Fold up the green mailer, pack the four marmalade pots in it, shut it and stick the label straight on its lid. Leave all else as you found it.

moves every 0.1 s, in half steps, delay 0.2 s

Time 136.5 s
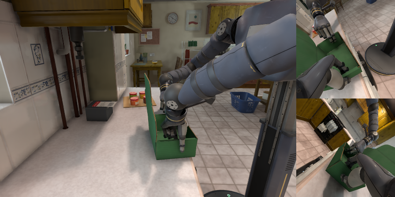C519 R520586427482592464518467407014t516536623i524565626m506564625r490542559l478541554e569544528 L525587376515597483510481402004t515469624i525450625m506449623r490457556l478458551e561493312

R498498500494498498500t502519493i498485495m499489496r500500499 Li495506498
R498498502482496495500 Li495508497m499513493
R498498504478496495500t502521491i497484494m499489495r500501499l500500499 Li496512494m500511493
R498498502484496497500
R500498498500498498500t501511496i499491497m500494497 Li497513494m499514491
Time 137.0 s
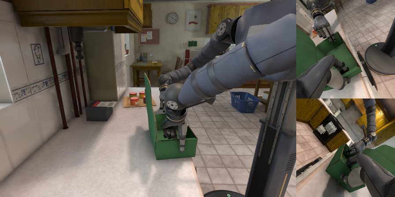C519 R520585427485589457519460410014t516536623i524565626m506564625r490542558l479541553e572545528 L525587376515597483509481402004t514468624i524449625m505450623r490457556l478458551e561493312

R500498494518504501500t500499501i501499500m500499500r500499501l500500501 Lm496517489
R500498492530506504500t500498501i500501500m500501500 Lt501470488i496510495m497516490
R503500490534506504500t500498500i500501500 Li495506497m499512493
R501502490536508504500
R501504490536508506500 Li496511495m499513493
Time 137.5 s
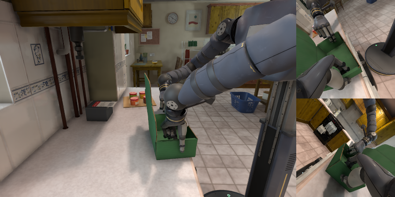C519 R520585427484593468517471406019t516533624i525567626m506566626r490541559l478541553e566542528 L525587376515597483510481402004t514469624i525450625m506450623r490457556l478458551e561493312

R500506492536508508500t500510498i498492498m500495498r500499506l501498505 Lt501471488i496513494m498515491
R500506492536508508500t501521493i498487496m500489496r500499504l501499503
R500506494528508506500t503530487i497483494m499486494r500501500l501500500 Li497514494m499514493
R498504496516504503500i498485495r500500497
R498504500500500500500t504530487i498487496r500500497 Lt502471488i496511495
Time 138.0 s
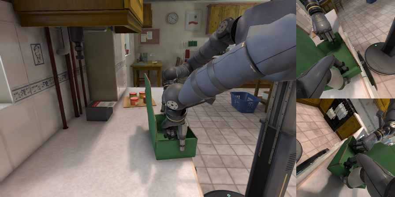C519 R520586426476597501511504401015t515534624i524564625m507563624r490540563l479539557e559544520 L525587376515597482509481402004t514468624i524449625m506449623r490457556l478458551e561493313

R498504504484496495500r500500497l500500498 Li495506498m499513492
R498502506474492492500m500489496l500500498
R498502506468492494500r500501497l500501498 Li496510495
R498502506468492496500 Li496512495
R498502504468492496500t504527488i498485495m499488495l500501499
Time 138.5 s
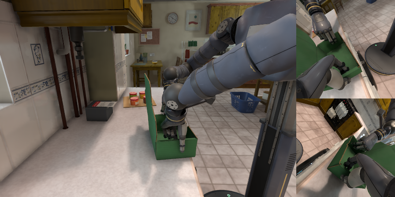C519 R520586427479597491513494401014t515535623i523564625m506563624r490541558l479540553e562542525 L525587376515597482509481402004t514468624i525449625m506449623r490457556l478458551e561493312

R498502502468494496500i498484494m499487494r499501499l500501499
R498500502472496496500 Li496510495
R498500500480496499500
R498498496t503523489i498483494m500485493r500501499
hold
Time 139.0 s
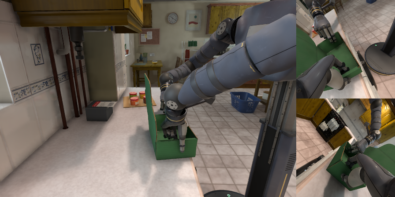C519 R520586427483592465518468407012t515538622i524565626m506564625r490542556l478542551e568542529 L525587376516597482510481402004t514469624i526450625m506450623r490457556l478458551e561493312

hold
hold
R500498494510504507500t501512496i498491498m499492497
R503498490521506513500t500500501i499500500m499500500
R503498490527508518500t500499500i500502500m500502500 Lt503470488i495509496
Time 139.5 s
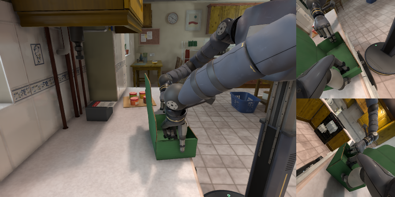C519 R520586427481592467518470406012t516538622i524565626m506564625r490543556l478542551e567541529 L525587376516597482509481402004t514469624i526450625m506450623r490457556l478458551e561493312

R503500490529510518500
R501502488531510514500t500501499
R501504488531512510500t500495502i500494500m500496500r500497510l501497509 Li496513494
R499504490532512506500m500495500
R498506492530512504500t500496501i499499499m500495500
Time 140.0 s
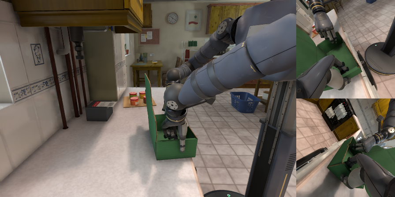C519 R521586426466594495512499401018t515533623i524566626m506565625r490542558l479541553e563544524 L525587376516597482509481402004t514469624i523449625m506450623r490457556l478458551e561493312

R496506496518508503500t500504499i499495499m500498499l500500502 Li497515493
R498504502504502500500t501518494i498490497m500494497r500500498l500501498
R498502506488494497500t503529488i498485495m499489494r500500497l501500497
R498502508476490497500t504531487i498483494m499486494r500500497l501500497 Li498516492
R498500508472490498500m499486494r500500497l501500497
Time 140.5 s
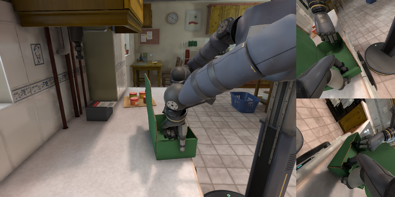C519 R521587425465594506508509401015t515532624i524563626m506562625r490540564l479539558e561546520 L525587376516597483509481402004t514469624i521450625m506450623r490457556l478458551e561493312

R498500508470488500500t503528488r500500497
R500500506470488502500i497483493m500486493l500500498 Li498515493
R498498504474490502500t503526489r500501497l500500498
R498496500478492503500t503524490i497485495m499487494l500500498
R498498498484494503500 Li499518491
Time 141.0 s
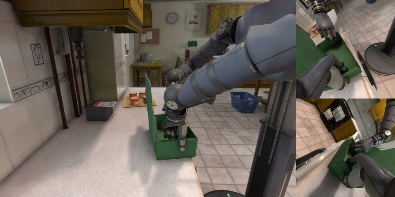C519 R521586427466591478518483403004t515539622i524557624m507558624r490540560l479539554e567540530 L525587376516597482509481402004t514469624i519450625m506450623r490457556l478458551e561493312

Ri497487495r500501498l500501498
Li499517492
R498498494498500500500 Lt502470488i497512494
Rt503522490m500487492r499501499l500501499 Li497511495
Li498514493m499512493
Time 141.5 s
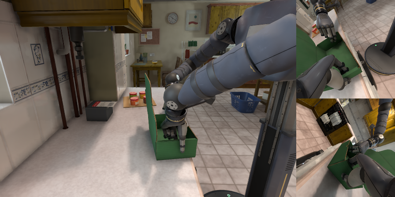C519 R521586427465589471520477405004t515539622i523557625m505558625r490541557l478540552e568538532 L525587376516597482509481402004t514469624i522450625m506450623r490457556l478458551e561493312

Li499516492
R498498494500500498500 L498506496502500500500
R494496492505502488500 L496502494506500502500i499517491
R489494491511502479500 L492496492510502505500i498514493
R479494489518504475500 L485494491512500503500i497512494
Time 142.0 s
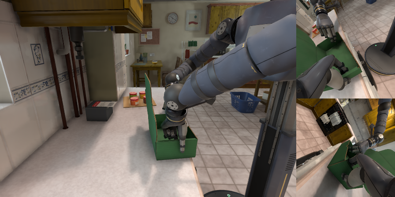C519 R520586427468591473519478404004t515539622i523558625m506558624r490542556l478541551e566539531 L525587376515598484509483402004t514469624i523450625m506450623r490457556l478458551e562493311

R469496490520504475500 L475498490512498503500i497511495
R464500492522504475500 L470500492512500503500i498514493m499513492
R464502494522504475500 L470500492512500501500
R472504494522502475500 L474500492514498501500
R480508497520502475500 L483502491512498501500t502472489i500519490m500512492
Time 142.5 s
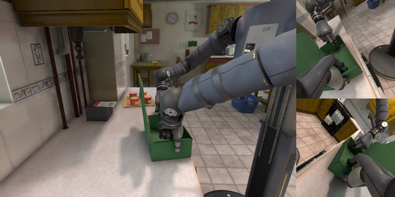C519 R513586425490599491512492401004t515539622i523557625m506557623r490542556l478541551e554540520 L519586374513599495510494401004t513468624i518449625m505450623r490457556l478458551e565499309

R486512499514500473500t503522490m499489495r500501499l500501500 L490506493508498500500i500520489
R488518501508500468500 L496510498502500498500i499519490m500512492
R488524505506502468500 L500508500500500496500i497514493m501511493
R488528507504502472500t504526488m500491497 Li497511495m500512493
R488534507503502476500 Lt501472489i496510496m498516490
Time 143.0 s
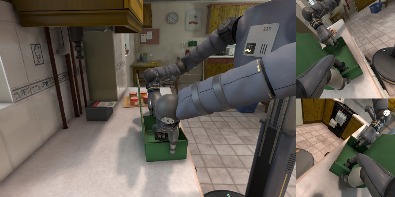C519 R512586424514599501512500401004t515536623i523556624m505555622r490543554l478542551e545540510 L517587374513599501511500401004t514468624i525450625m507449623r490457556l478458551e566503309

R488536507503504478500t503521492i499492497m500494498 Lt501479493i497508497m498512493
R490536507503504484500t501508497i500498499m500499499r500500501 L496508500t500493499i499503499m499505498
R490536507502504492500t500500499i500502500m500502499 Lt500501500i501500500m501500500
R491536510500506496500t500499500i500503501m500503500 Lt500502500i501498500m501498500
R493536510500506498500t499499500i500505501m500504501 Lt500503499i501497499m501497499
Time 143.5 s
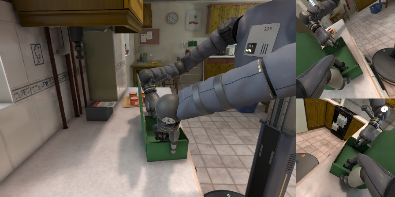C519 R512587424520598503513500401007t515533623i523555624m505554622r490543553l478542551e544540507 L517587374513599502511500401006t514469624i524448626m506448624r490457556l478458551e566503309

R493534512500504498500t499499500i500505501m500505501r499500501 Lt500504499i501496499m501496499
R493532514500502496500t499497500i500507501m500506502r499499505l501498503 Lt501508500i500485500m501488501r500503504l501502502
R495526514500502496500t499497500i501506500m501506502r499498510l501497504 Lt501504501i500488501m500489502r500504506l500501503
R495520514t500497500m501505502r499500513l501499504 Lt501500501i499492501m499492502r500502507l501502506
R497514512500502496500i501503500r500499514l501498504 L496514500500500494500t500497500i499498500r500501508l500500504
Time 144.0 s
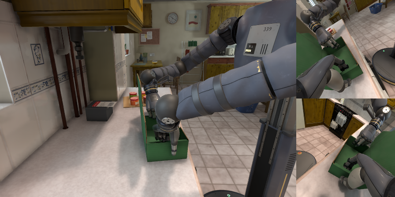C519 R511587424515599502512500401020t515528624i523563625m505562624r490542553l478540553e545540509 L517587374513599502511500401025t515476624i525435625m508437624r490459557l478460553e566503309

R498510508t500500501m500502501r500499513 L496522500501500490500i499500500m499499500r499501508l500500502
R500512504502502496500r500500515l501499503 L496528498r499499511l500500502
Rm500501500r499500513 L498532496r499498512
Rr499502512 L498532494r499498513
Rl500500501 L500532492r499498513l501500501
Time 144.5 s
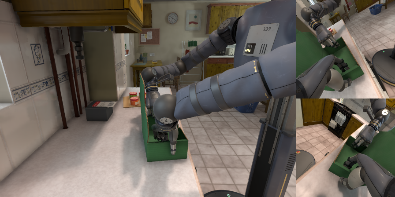C519 R511585425513599501511500401024t515527625i524566625m506566625r490539567l479539558e545540511 L516587375514599502511501401024t515473624i524434626m506434625r490460560l478460558e565503310

L500524492t500499500r499498514l501500501
R498522498r500503507 L500514494498500494500r500498514
R500516498502498498500r500503506 L502506496498500498500r500499514l500501501
R500510498502498502500r500503507 L502500498500502500500r500498513
R502498498502498506500r500503505 L504492500500502504500
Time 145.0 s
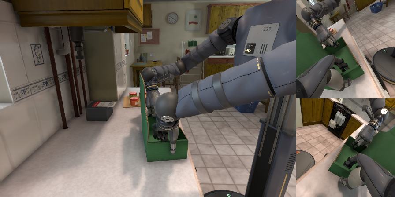C519 R511585425512599501511499401024t515527625i524566625m506566625r490539569l479539559e546540511 L516586374511599501512500401024t515473624i524434626m506434625r490460567l479461559e566502308

R502488500500500508500r500502505 L504484502498500506500
R504488500500500506500r500500502 L504486502498500504500r500500501
Rr500499494 Lr500501492
Rr500499492 Lr500502490
R498502500
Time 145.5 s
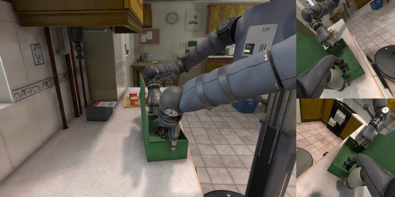C519 R511583425507600501511500401024t515527625i524566625m506566625r490541573l479539559e546539513 L516583374507600500511499401024t515472624i524434626m506434625r490459574l478461559e568499306

Rr500500498 Lr500500498
Rr500500499 Lr500500499
R502500502
R504500502 L500502500
hold
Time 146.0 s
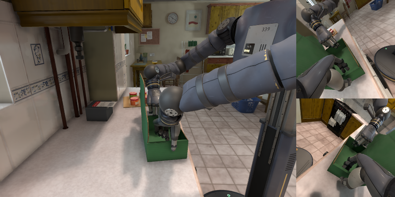C519 R511583425507600501511500401024t515527625i524566625m506566625r490541566l479539559e546539513 L516583374507600500511500401024t515472624i524434626m506434625r490460567l478461559e568498306

hold
hold
R502464500500500508500t500492499i500508500m500508500 L508476496500500508500
R504432502497500516500t500484499i500516500m500516500 L515452491499500514500
R507432510495500520500t500479499i500520500m500521500 L513442487501498512500
R507450518491504521500t500485500 L509446485
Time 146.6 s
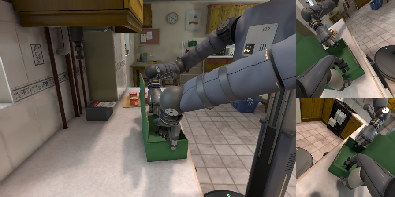C519 R511578425503600500511500401032t515524624i524570625m506570625r490541566l479539559e546536516 L517579373503600500511500401024t515472624i524434626m506434625r490460567l478461559e570495303

R503466524489506523500 L506456474506494500500
R500478528486506525500 L510466463510492501500
R500486528486506529500 L519476449512490501500
R504490526488506527500 L524482441512490501500
R505494516493504518500 L517492459508494500500
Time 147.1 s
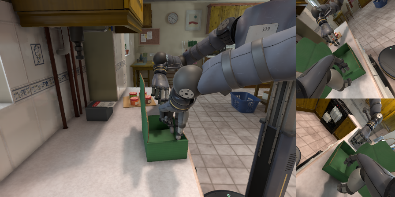C519 R511567431480598491508492401068t515506624i524588625m506588625r490541566l479539559e555532529 L520567366499600505516506401024t515472624i524434626m506434625r490460567l478461559e582491294

hold
L496502500500500500500
hold
hold
hold
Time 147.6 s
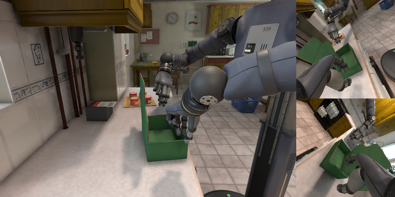C519 R511566434469594487506489401068t515506624i524588625m506589625r490541566l479539559e559530533 L522566359498599510520510403024t515472624i524434626m506434625r490460567l478461559e587492291

R504498498 L504498498
R504498498 L504498500
hold
hold
hold
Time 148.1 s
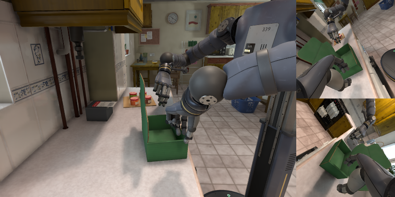C519 R512565433469594487506489401068t515506624i524588625m506589625r490541566l479539559e559530533 L523565359498599510520510402024t515472624i524434626m506434625r490460567l478461559e587492291

hold
R500498500 L500498498
R500498500e496498504 Le500498500
Re494506504 L500498500e502504498
Re492518502 Le504512498
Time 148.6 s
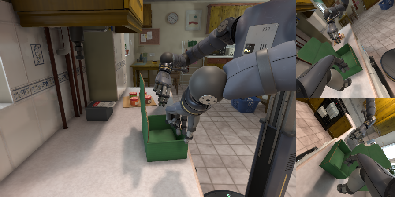C519 R512565433470594487506489401068t515506624i524588625m506589625r490541566l479539559e558530533 L523565359498599510520510402024t515472624i524434626m506434625r490460567l478461559e587491291

Re492522502 Le506518496
Re490524501 Le506520496
Re492522500 L500500500e504518498
R500500500e494520500 Le504514498
Re496514500 L500500500e502510498
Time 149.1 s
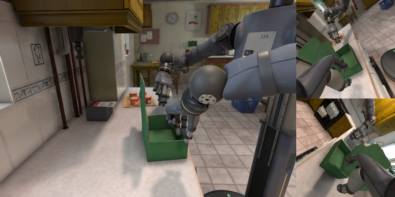C519 R512565433469594487506489401068t515506624i524588625m506589625r490541566l479539559e556535533 L523565359498599510520510402024t515472624i524434626m506434625r490460567l478461559e589496290

hold
hold
hold
hold
R504502528500512500500
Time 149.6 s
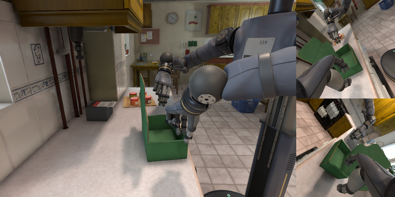C519 R512565433469594487506489401068t515506624i524588625m506589625r490541566l479539559e556537533 L523565359498599510520510402024t515472624i524434626m506434625r490460567l478461559e589497290

R507502555500526500500
R508500567500532500500
R504500568500534500500
R498500568500534500500
R494500566500532500500
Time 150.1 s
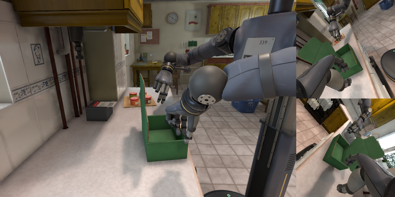C519 R513565447468594494484489402068t515506624i524588625m506589625r490541566l479539559e566527544 L523565359498599510520510402024t515472624i524434626m506434625r490460567l478461559e589497290

R492500566500532500500
R490502568500534500500
R490500570500532500500
R488500569500532500500
R484500569500532500500
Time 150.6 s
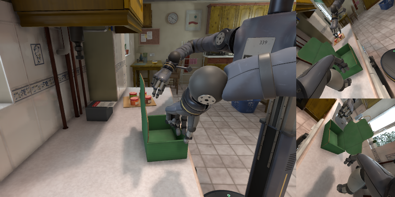C519 R510565466467594504455488412068t515506624i524588625m506589625r490541566l479539559e575504553 L523565359498599510520510402024t515472624i524434626m506434625r490460567l478461559e589497290

R482500569500534500500
R482500571500534500500
R482500571500534500500
R480500573500534498500
R478502573500532498500
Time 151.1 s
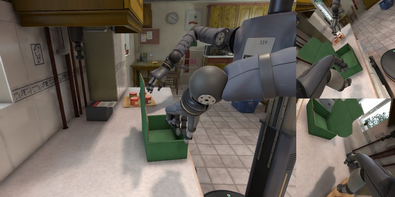C519 R506565486470594514430488430068t515506624i524588625m506589625r490541566l479539559e580485553 L523565359498599510520510402024t515472624i524434626m506434625r490460567l478461559e589497290

R476510573500530500500
R474522573502530500500
R467542574502528500500
R464554570500524500500
R477538545500514500500
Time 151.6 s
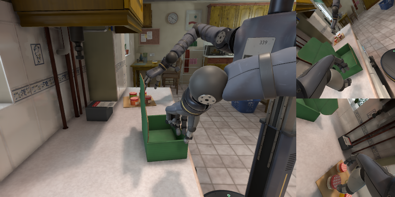C519 R498570506476595522413489453068t515506624i524588625m506589625r490541566l479539559e582485553 L523565359498599510520510402024t515472624i524434626m506434625r490460567l478461559e589497290

R493514514
hold
hold
hold
hold
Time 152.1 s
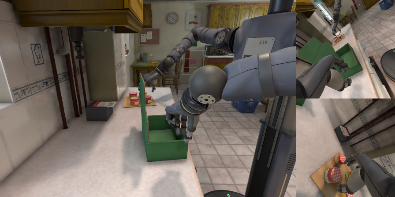C519 R496575512477595523410489458068t515506624i524588625m506589625r490541566l479539559e581489553 L523565359498599510520510402024t515472624i524434626m506434625r490460567l478461559e589497290

R496500502
R496500502
hold
R500500500
hold
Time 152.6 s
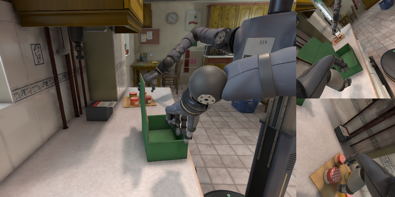C519 R495575512477595523410489458068t515506624i524588625m506589625r490541566l479539559e581489553 L523565359498599510520510402024t515472624i524434626m506434625r490460567l478461559e589497290

hold
R502518496
R504534494500498500500
R502538496
R500538498
R500536500
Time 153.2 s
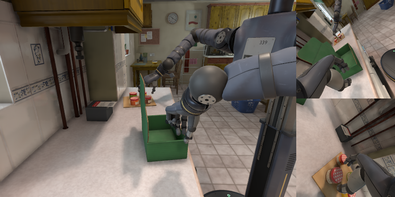C519 R495580511477595523410489457068t515506624i524588625m506589625r490541566l479539559e579493554 L523565359498599510520510402024t515472624i524434626m506434625r490460567l478461559e589497290

R502532500
R502518500
R500506500
R500500500
Rt500506500i500495500m500496500
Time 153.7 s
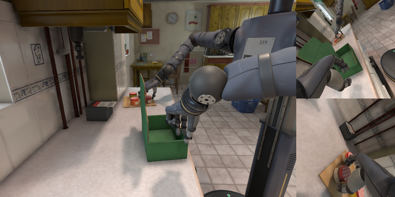C519 R495588511477595523410489457068t515506624i524588625m506589625r490541566l479539559e578498553 L523565359498599510520510402024t515472624i524434626m506434625r490460567l478461559e589497290

Ri500494500m500495500
Rt500506500i500494500m500495500
Rt500505500i500495500m500495500
Ri500495500m500495500
Rt500504500i500495500m500495500
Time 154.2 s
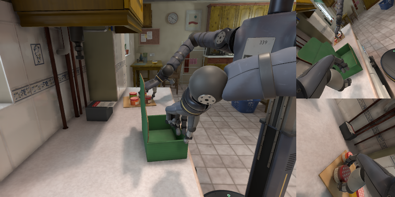C519 R495588511477595523410489457057t515511624i524582625m506584625r490541566l479539559e578498553 L523565359498599510520510402024t515472624i524434626m506434625r490460567l478461559e589497290

Rt500499500i499500500m500495500
Rm500495500
Rt501500500i499500500m501500500
Rt501508500i500496500m500499500r500500499
Rt501516499i500493500m500496499r500500497l501501498
